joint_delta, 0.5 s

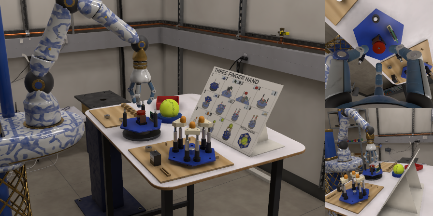R joints 13 18 3 112 -2 51 56, 461 -78 152, -1 0 -100, 42 -91 0, 54, tips 0 -36 147, 30 18 147, -30 17 147. Torso joints 562. Base. Camera -172 -1566 650, 42 85 -31, 89 -45 -1

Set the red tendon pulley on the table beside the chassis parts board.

R498538497524498438501501t500500500i501501500m499501500 B500500500
